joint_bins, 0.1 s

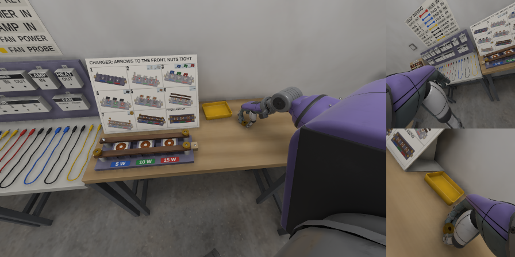R joints 1 61 18 99 60 -50 4, 419 -488 15, -1 0 -100, 100 -6 -1, 20, tips 15 28 124, 24 62 126, 7 63 125, -10 40 63. L joints 126 116 -46 138 112 -95 27, 240 360 378, 0 0 -100, -100 0 0, 96, tips 15 12 123, 21 -106 124, 4 -106 125, -13 -107 122. Torso joints 441. Base. Head -32 49. Camera 148 -41 502, 56 -35 -75, -53 -85 0

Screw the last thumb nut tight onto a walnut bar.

125 130 133 133 130 124 130 14 128 128 128 128 128 128 127 127 129 128 128 126 128 128 128 128 128 128 128 255 128 128 128 128 128 128 128 128 128 128 128 128 128 128 128 128 128 128
